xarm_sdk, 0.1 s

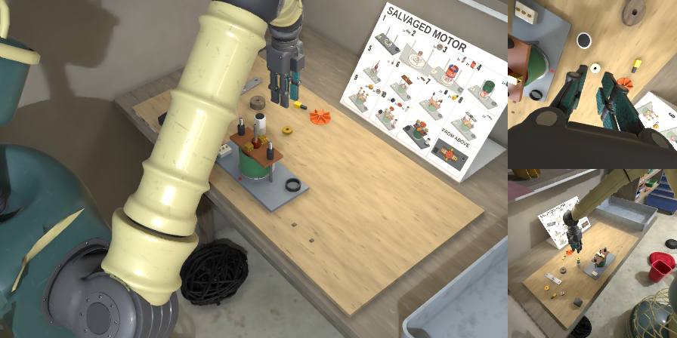R 811 -58 143, -1 -1 -100, 99 -12 -1, 27. Base. Camera -227 -681 1068, 58 41 -70, 55 -83 -3
arm.set_servo_cartesian([811.5, -57.7, 143.4, -179.3, 0.7, 83.0])
arm.set_gripper_position(206)
base.move(0.0, 0.0, 0.0)

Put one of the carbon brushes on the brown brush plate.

arm.set_servo_cartesian([863.7, -37.1, 119.1, -179.8, 0.2, 86.5])
base.move(0.1, 0.0, 0.0)
